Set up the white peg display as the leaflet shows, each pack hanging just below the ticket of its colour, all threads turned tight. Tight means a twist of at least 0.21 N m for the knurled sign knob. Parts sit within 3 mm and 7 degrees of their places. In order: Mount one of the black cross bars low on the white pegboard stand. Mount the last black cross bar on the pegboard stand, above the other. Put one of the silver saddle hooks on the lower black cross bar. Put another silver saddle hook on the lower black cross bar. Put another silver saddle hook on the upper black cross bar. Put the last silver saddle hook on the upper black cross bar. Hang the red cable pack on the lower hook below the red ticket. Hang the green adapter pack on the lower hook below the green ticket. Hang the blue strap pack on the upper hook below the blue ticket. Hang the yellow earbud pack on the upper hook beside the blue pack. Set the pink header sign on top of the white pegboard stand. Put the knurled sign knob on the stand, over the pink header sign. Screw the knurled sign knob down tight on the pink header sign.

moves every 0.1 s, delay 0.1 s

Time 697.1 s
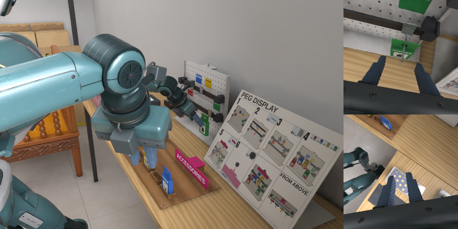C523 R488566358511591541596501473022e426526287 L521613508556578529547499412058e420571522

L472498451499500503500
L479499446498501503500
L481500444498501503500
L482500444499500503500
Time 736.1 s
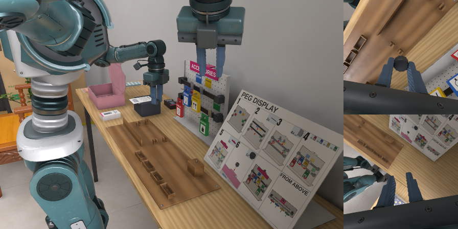C523 R520533389511591540596500473022e458493317 L485592519502600499544500590027e424553560

L512455508500462501500e520464514
L514458509500462501500e519463512
L516463510500462500500e516463510
L518466511500462500500e515461508
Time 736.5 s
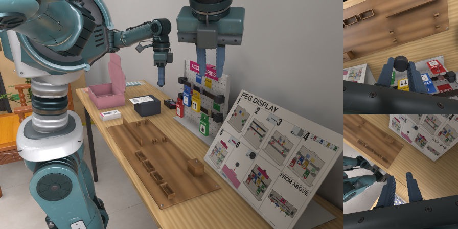C523 R520533389511591540596500473022e458493317 L491572523501600499484501599027e432538566

L520471511500462500500e513463506
L521474512500462500500e512464504
L523479513500462500500e513471500
L525481514500462500500e513482497
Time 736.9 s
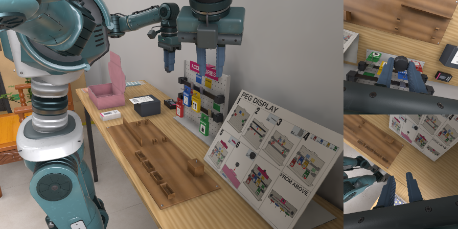C523 R520533389511591540596500473022e458493317 L498561527501600499440502580027e437523567

L527485515500462500500e516491493
L527488515500462500500e516487493
L529491516501463500500e515485493
L530493517501463500500e517487491
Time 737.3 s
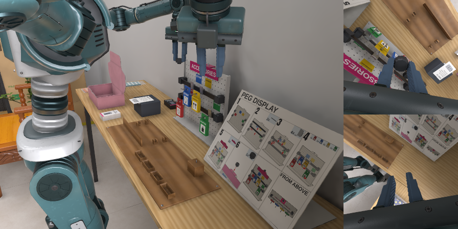C523 R520533389511591540596500473022e458493317 L510555534501600498407502537027e444518565

L531496518500462500500
L533498518500462500500
L533500518501462500500
L533500518501463500500
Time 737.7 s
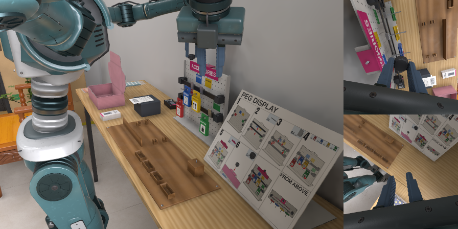C523 R520533389511591540596500473022e458493317 L523554541501600498401500483027e453515559

L531500517501465500500
L528500515501469500500
L521500511500478499500
L513500507500486499500
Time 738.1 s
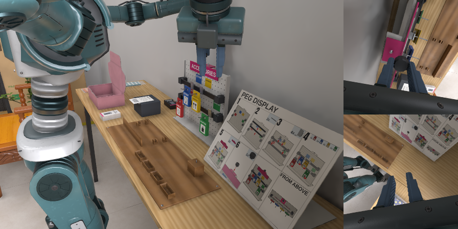C523 R520533389511591540596500473022e458493317 L535554548501600499421500439027e462513550

L506500503501493500500
hold
L500501500500500500500
hold
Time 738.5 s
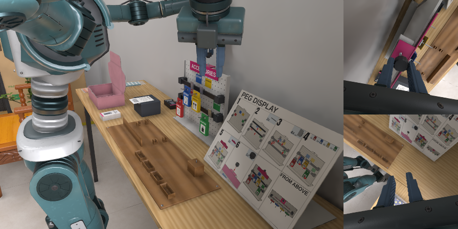C523 R520533389511591540596500473022e458493317 L537554549501600499426500432027e463513549

hold
L500503500
L501507500
L502511500
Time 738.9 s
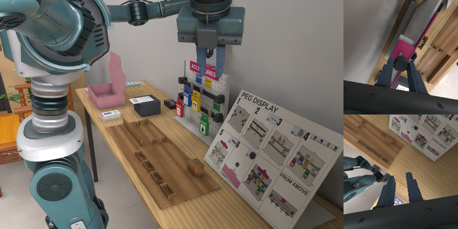C523 R520533389511591540596500473022e458493317 L537555550501600499426500432027e463514549

L501511499
L500510499
L500507500
L500506500
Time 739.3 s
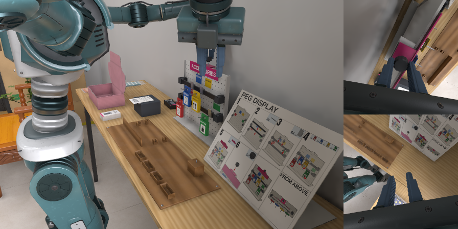C523 R520533389511591540596500473022e458493317 L538559549501600499426500432027e463516549

L500506500
L500505500
L500504500
L500502500
